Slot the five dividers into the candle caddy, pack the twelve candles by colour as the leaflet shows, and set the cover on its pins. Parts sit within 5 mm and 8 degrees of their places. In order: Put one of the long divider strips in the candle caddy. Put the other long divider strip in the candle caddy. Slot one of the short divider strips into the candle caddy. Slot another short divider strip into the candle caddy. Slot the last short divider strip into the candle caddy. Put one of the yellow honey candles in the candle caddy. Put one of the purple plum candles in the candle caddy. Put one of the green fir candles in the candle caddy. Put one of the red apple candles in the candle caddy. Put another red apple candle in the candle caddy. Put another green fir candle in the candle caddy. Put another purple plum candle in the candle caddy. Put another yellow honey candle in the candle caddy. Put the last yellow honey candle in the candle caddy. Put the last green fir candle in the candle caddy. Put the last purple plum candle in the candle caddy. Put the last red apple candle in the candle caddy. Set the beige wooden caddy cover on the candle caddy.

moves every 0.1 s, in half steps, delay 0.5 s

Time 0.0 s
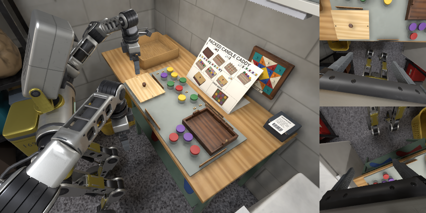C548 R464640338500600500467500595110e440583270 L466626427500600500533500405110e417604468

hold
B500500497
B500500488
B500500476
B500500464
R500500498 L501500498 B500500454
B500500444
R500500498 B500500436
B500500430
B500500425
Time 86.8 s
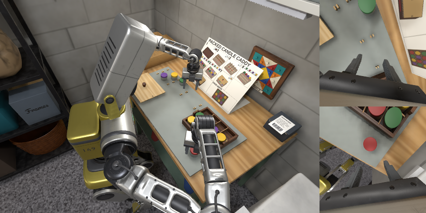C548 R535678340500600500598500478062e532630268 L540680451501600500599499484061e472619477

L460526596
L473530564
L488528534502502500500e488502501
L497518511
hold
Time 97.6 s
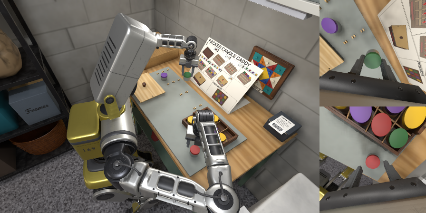C548 R539686352500600500598500478062e538632280 L540675471500600500597500478046e468620479

L554500384
L552500384
L551498382
L551500382
L552500384
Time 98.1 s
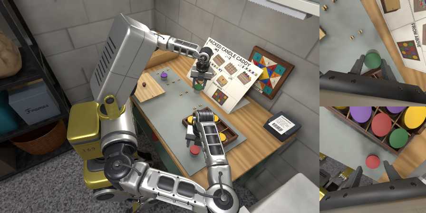C548 R539686352500600500598500478062e538632280 L553675440500600501597500478046e486615466

L548506393
L542512405
L529518435
L516520465
L508512490
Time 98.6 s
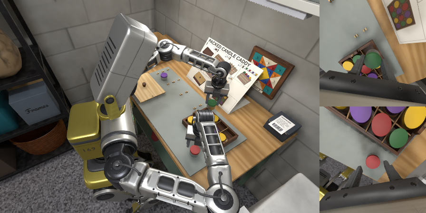C548 R539686352500600500598500478062e538632280 L567675409500600500597500478046e505616444

hold
hold
L500500502
L500502502
L500518500
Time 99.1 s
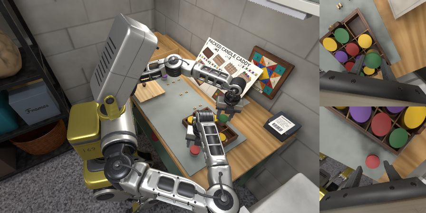C548 R539686352500600500598500478062e538632280 L576678388500600500597500478046e513622422

L500534500
L500548500
L500550500e502518501
L500542500
L500526500
L500514500
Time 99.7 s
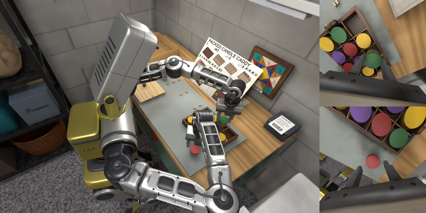C548 R539686352500600500598500478062e538632280 L577681387500600500597500478046e513623421

L500506500500498500514
L500500500500498500508
L500498500500500500500
L500486500
L498470500
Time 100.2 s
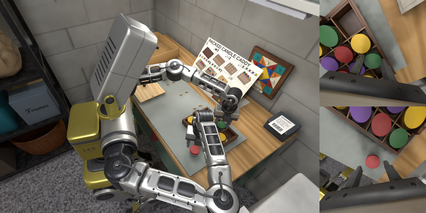C548 R539686352500600500598500478062e538632280 L577692387500600500597500478046e514628422

L497452505
L491446513500500500508
L475458539
L453478569
L438492592
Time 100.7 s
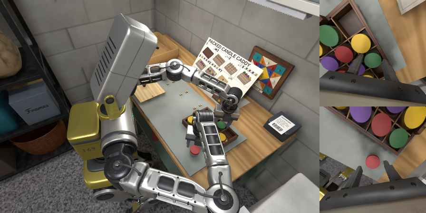C548 R539686352500600500598500478062e538632280 L577690387500600500598500478054e514627422

L430498602e444476613
L429500604e434480607
L427502605e428490600
L427502605e424496591
L428502607e417498582
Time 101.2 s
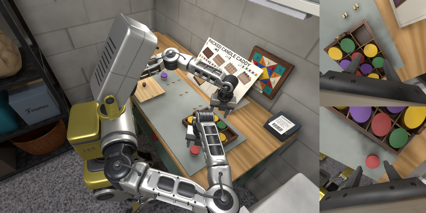C548 R539686352500600500598500478062e538632280 L570680398501600500598499478062e510620433

L428500607
L427500605
L427502605
L429502604
L429500604
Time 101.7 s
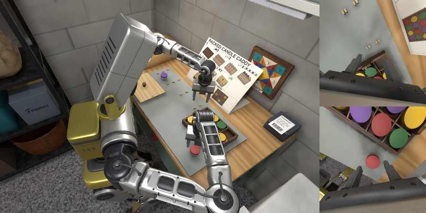C548 R539686352500600500598500478062e538632280 L551680425501600500598499478062e492615461

L429500604
L429500604
L427502605
L429502604
L431504604
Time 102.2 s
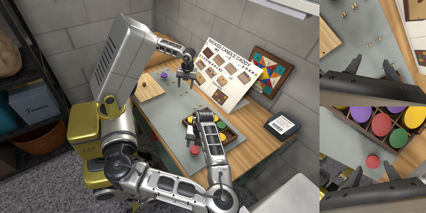C548 R539686352500600500598500478062e538632280 L532680453501600500598499478062e467619479

L435512596
L444522582
L462528555
L482526527
L494516510
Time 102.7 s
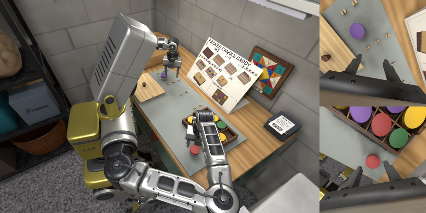C548 R539686352500600500598500478062e538632280 L513681481501600500598499478062e442629486

hold
hold
hold
L502510501
L502522501
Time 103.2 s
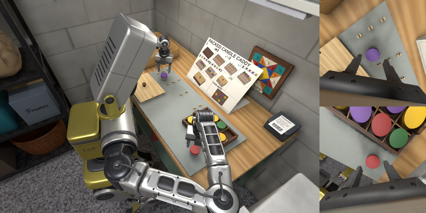C548 R539686352500600500598500478062e538632280 L502686496500600500598500478062e431635485

L502530501
L502528500
L500524500
L500518500
hold
L500504500500500500460
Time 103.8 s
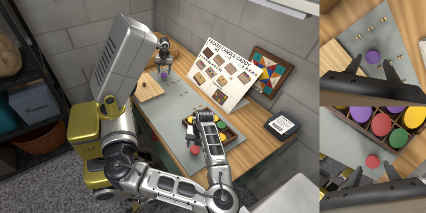C548 R539686352500600500598500478062e538632280 L502690497500600500598500478062e431636485

L500500500500500500460
L500500500500500500460
L500500500500500500490
L500498500500500500490
L500486500500500500490
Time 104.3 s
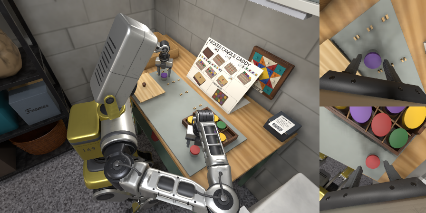C548 R539686352500600500598500478062e538632280 L502694497500600500598500478061e431636485

L502468500
L503440495
L509422487
L522426466e525474500
L539444443e539466501
L555466422e551462500
